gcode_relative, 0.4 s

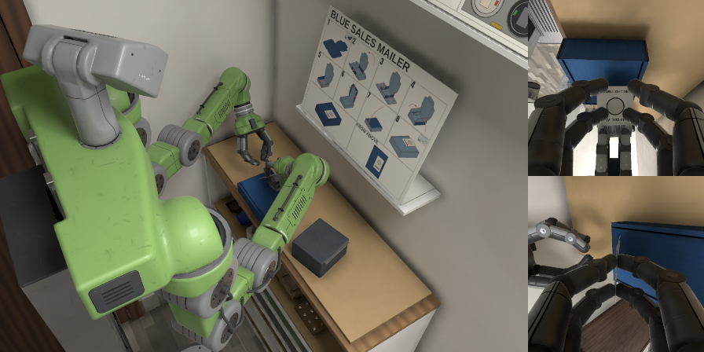R 503 230 998, 1 71 -71, -2 -71 -71, 0, tips 19 -4 146, 18 7 146, -18 4 146, -18 -7 146. L 506 327 981, -2 -59 -81, 100 -2 0, 19, tips 18 19 146, 18 -16 146, -18 -16 146, -18 16 146. Base. Camera -31 -619 2050, 35 59 -73, 86 -51 0

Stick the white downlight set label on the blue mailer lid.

T1 G91 G1 X-0.1 Y-1.3 Z-1.8 A-0.1 B-0.2 C0.0 S0.0
T2 G91 G1 X0.1 Y-1.0 Z-0.2 A0.0 B0.0 C0.0 S19.8
T2 M100 (thumb) 0.0 -1.3 0.9
